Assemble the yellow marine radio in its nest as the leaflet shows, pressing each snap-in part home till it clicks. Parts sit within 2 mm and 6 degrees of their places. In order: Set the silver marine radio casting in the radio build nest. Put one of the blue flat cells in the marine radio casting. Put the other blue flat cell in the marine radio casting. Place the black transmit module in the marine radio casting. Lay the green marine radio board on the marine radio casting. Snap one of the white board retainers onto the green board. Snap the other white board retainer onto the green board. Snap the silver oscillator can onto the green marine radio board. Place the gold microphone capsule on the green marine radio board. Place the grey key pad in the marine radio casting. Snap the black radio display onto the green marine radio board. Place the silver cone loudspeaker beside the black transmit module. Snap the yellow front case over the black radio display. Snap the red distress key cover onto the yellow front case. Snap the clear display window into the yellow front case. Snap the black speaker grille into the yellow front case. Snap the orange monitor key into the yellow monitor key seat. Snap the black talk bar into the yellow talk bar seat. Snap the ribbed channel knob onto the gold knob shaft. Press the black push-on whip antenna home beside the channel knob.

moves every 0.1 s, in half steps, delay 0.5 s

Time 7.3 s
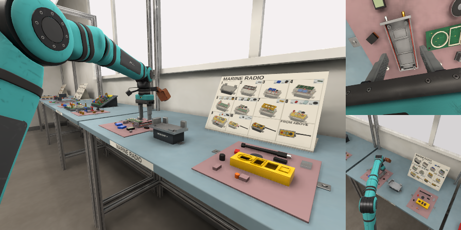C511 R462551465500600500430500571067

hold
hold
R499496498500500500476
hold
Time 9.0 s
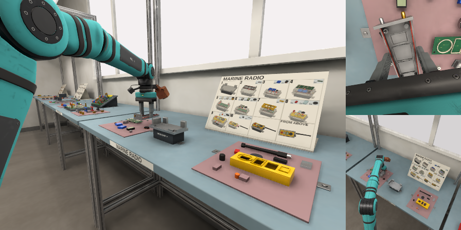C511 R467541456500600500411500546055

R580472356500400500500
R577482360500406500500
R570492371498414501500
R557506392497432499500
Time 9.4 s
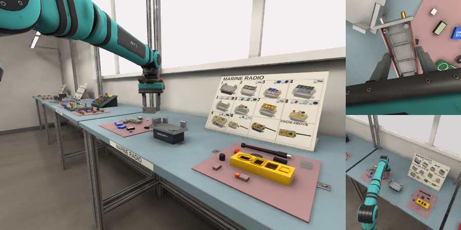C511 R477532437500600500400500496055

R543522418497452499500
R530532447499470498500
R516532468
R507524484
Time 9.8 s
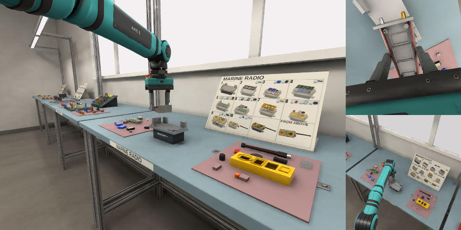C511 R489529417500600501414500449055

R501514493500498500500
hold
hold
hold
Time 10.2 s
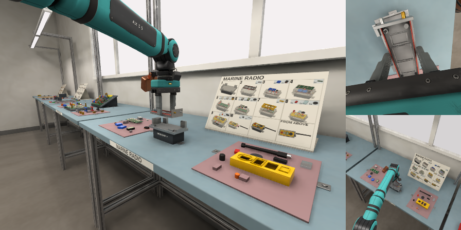C511 R494533406500600500427500431055

hold
R505504502500498500500
R510512506
R510522510
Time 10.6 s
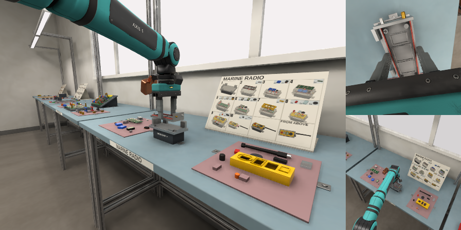C511 R494535406500600500428500431055

R508528509
R502530508
R500530504
R499526503
R500522500
R500516500
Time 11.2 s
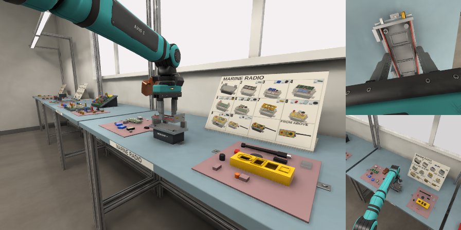C511 R496537407500600500428500430055

R499510498
hold
hold
hold
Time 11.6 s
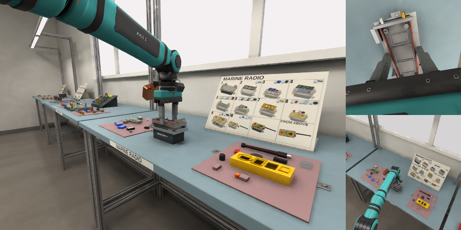C511 R496542408500600500429500430055

hold
hold
R500500496
hold
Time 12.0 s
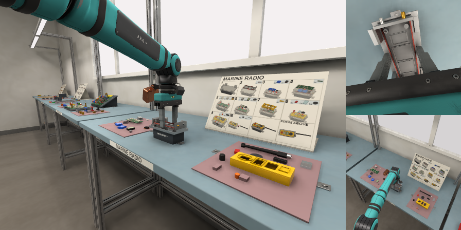C511 R496544408500600500429500430055

hold
R499496498
hold
hold
hold
R501498497500500500511
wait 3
R499496498
R498474497
R496446497
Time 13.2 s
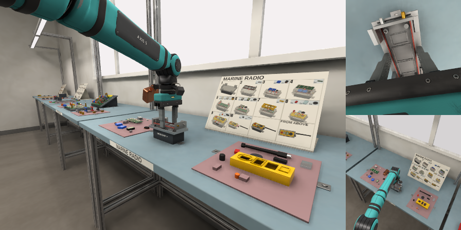C511 R496544408500600500429500430066

R477424513
R451418535500502500500
R414438564500504500500
R386466587500506500500
R367494602500506500500
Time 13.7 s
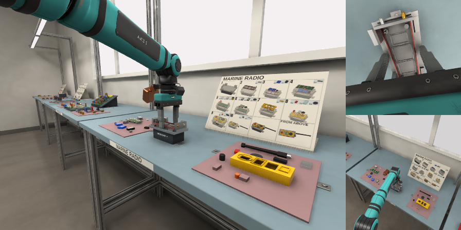C511 R496543408500600500429500430066

R358512610500506500500
R354518612501506502500
R353524610501508502500
R353526610503508501500
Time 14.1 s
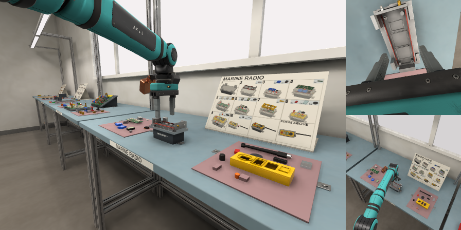C511 R489532414500600500428500431066

R355530609503508501500
R356532611503506501500
R356534611501506502500
R365536603501506502500
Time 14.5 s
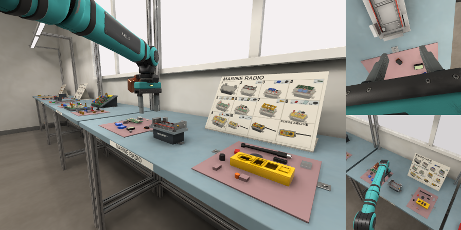C511 R468534430500600499426500433066

R379538591501506502500
R403538573
R426538556
R450534537
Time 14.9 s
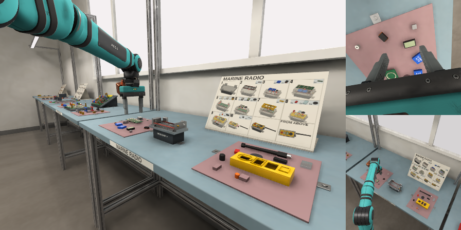C511 R447538447501600500423500436066

R470530519
R484520509
hold
R497504499
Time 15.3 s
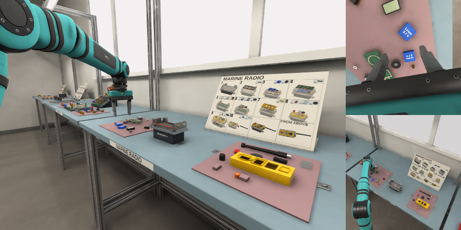C511 R429544461500600500421500438066

hold
hold
hold
R502516499500500500473
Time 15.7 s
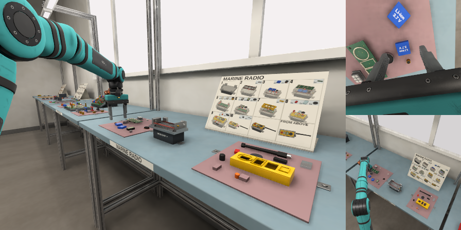C511 R425549465500600500421500439066

R502534499
R502542499
R502536499
R501522497
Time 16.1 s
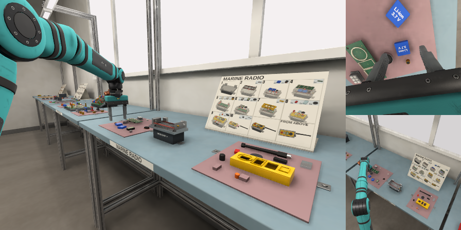C511 R424549465500600500421500439066

hold
hold
hold
hold
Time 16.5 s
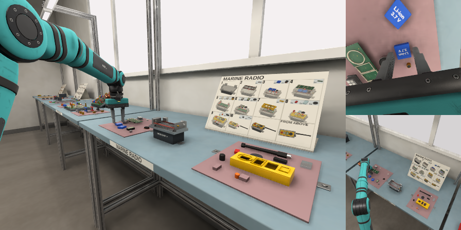C511 R425555466500600500421500439039

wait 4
R501494497
hold
hold
R499496498500500500480
hold
hold
hold
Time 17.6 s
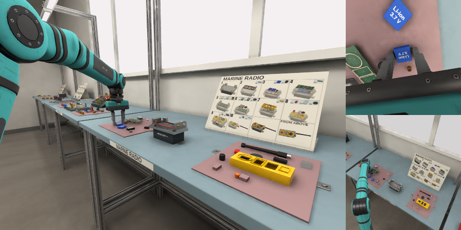C511 R425556465500600500421500439039

R503482496500504500500
R507454492500510500500
R527424475500526500500
R559404451502548499500
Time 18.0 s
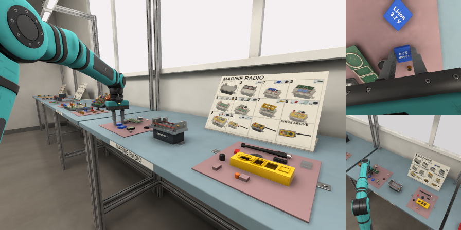C511 R425556465500600500421500439031

R593402425502570499500
R619412406500582500500
R635428394500590500500
R641444388499592498500
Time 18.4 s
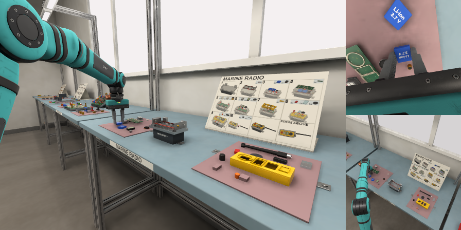C511 R426552465500600500419500442031

R644454385499594498500
R645464382499594498500
R646470381499594498500
R649478382499592498500
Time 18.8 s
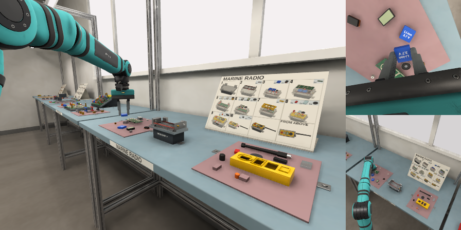C511 R441539453499600500403499476031

R642488386499586498500
R632498396499576498500
R608512411499562498500
R584524432499544498500
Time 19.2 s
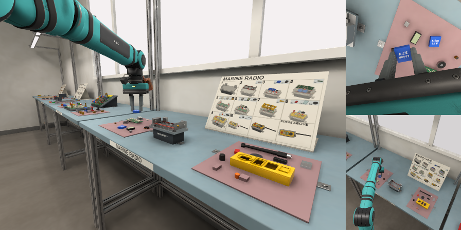C511 R462533436499600501403499525031

R556532452499528498500
R533532472
R516528484
hold
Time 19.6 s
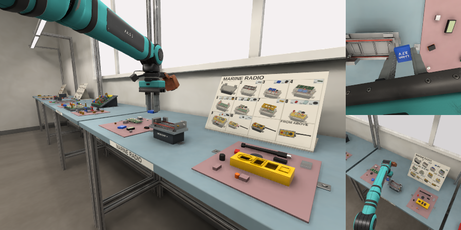C511 R482532420499600501422499562031

hold
hold
hold
hold
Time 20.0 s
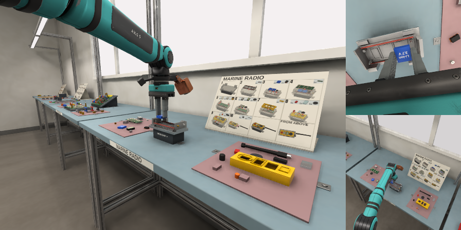C511 R489537415500600500430500571031

R499506498
R499516498
R499522498
R499522498
R499518498
R499514498
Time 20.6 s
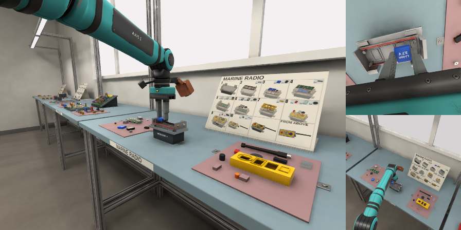C511 R489538414500600500430500571031

hold
R501504497
hold
hold
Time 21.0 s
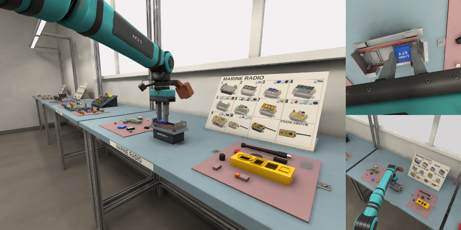C511 R489541415500600500430500571031

R501500497500500500510
hold
hold
hold
R499482498
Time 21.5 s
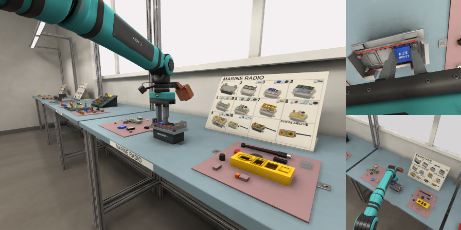C511 R489543415500600500430500571031

R499458498
R489432504500506500500
R469416518500516500500
R438426537500534500500
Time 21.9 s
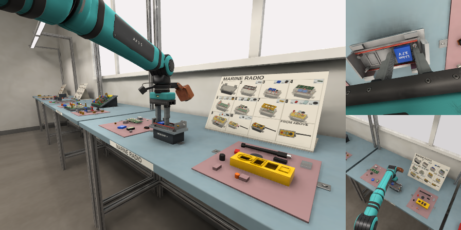C511 R489543415500600500430500571041

R406456557500552500500
R383488573500566500500
R369510581500576500500
R364524584500580500500
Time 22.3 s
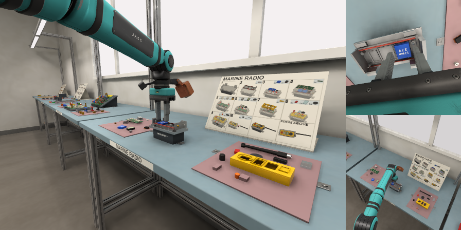C511 R488536415500600500431500573041

R364530584500582500500
R364534584500582500500
R364538584501582502500
R372542579501578502500
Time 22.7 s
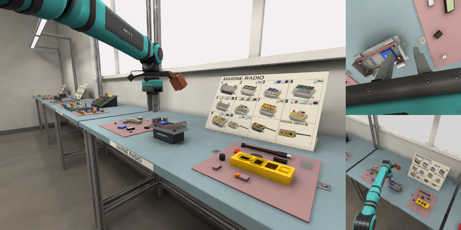C511 R473532425500600500456500590041

R383542570501568502500
R403542557501554502500
R425542542501540502500
R449540528501526502500
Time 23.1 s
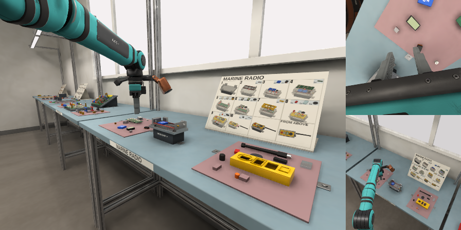C511 R453537438501600499497501600041

R470534517
R485524506
hold
hold
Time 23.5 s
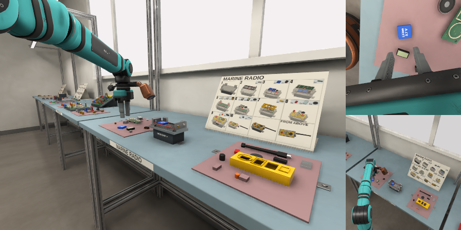C511 R438543448501600500528500596041

hold
hold
R501516497500500500504
R503534496
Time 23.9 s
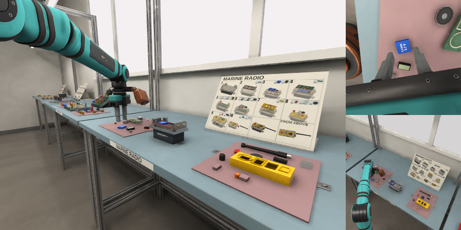C511 R434548451500600500534500594041

R503542496
R503536496
R501522497
hold
hold
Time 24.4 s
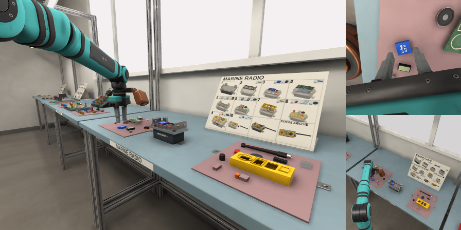C511 R434549451500600500534500594045

hold
hold
R501498497502500499476
hold
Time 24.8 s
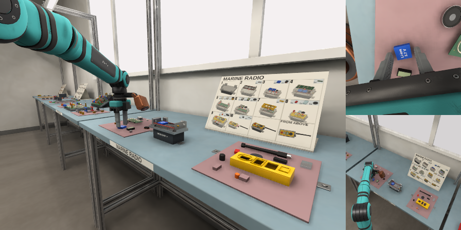C511 R434555451500600500534500594045

hold
hold
R499492498500498500500
R502472495500490500500
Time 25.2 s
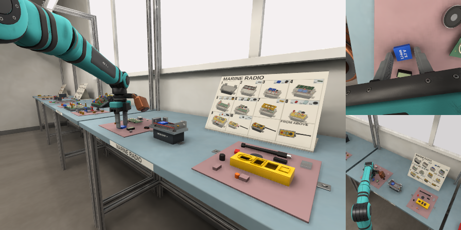C511 R434556451500600500534500594034

R507446492500478500500
R525424479500450500500
R544414468500424500500
R562422456500404500500
R576430448500394500500
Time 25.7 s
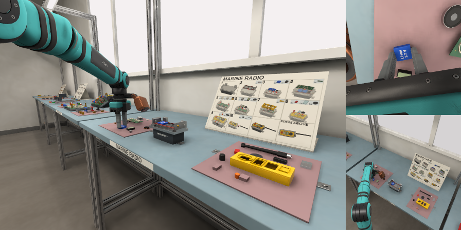C511 R434555451500600500534500594033

R582444442500390500500
R587454439500388500500
R588460437500388500500
R590466436502388499500
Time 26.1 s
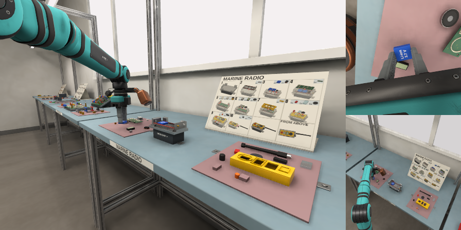C511 R438546448500600500509500600033

R590470436502388499500
R590472436502386499500
R592476435500388500500
R592478435500388500500
